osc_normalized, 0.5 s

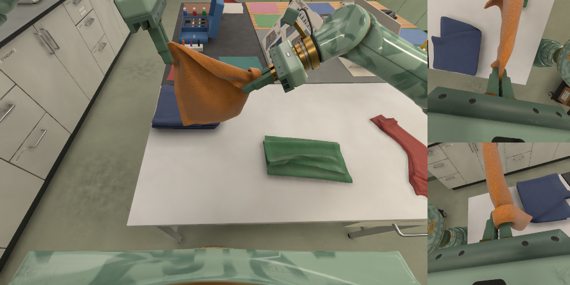R 482 -84 1142, 0 81 -58, 100 0 0, 5. L 492 101 1214, 0 -21 -98, -100 0 0, 3. Base. Head 0 55. Camera 122 0 1414, 57 0 -82, 0 -100 0

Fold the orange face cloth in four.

[-0.005, 0.111, -0.188, 0.006, -0.002, 0.000, 1.00, 0.018, -0.127, 0.152, 0.204, -0.008, 0.004, 0.98, 0.000, 0.000, 0.000, 0.000, 0.000]
